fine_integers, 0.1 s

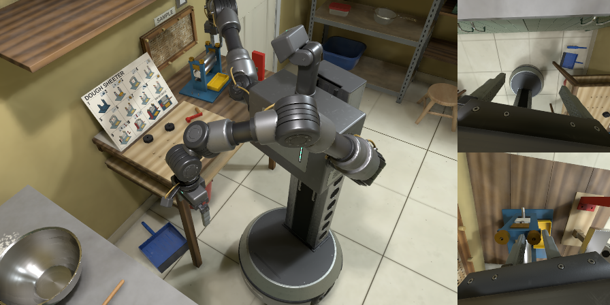R -240 -822 206, -1 0 -100, -58 82 1, 33. L 528 7 328, 0 0 -100, 0 -100 0, 110. Base. Camera 810 558 1213, -42 -54 -73, -75 65 -5
-23986,-82235,20628,9480,-29905,-82,3339,52775,694,32841,-31410,3,-3,11000,0,0,0

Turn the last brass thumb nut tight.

-23977,-82262,20683,16428,-26715,-67,3339,52778,699,32837,-31414,3,-2,11000,5,0,5
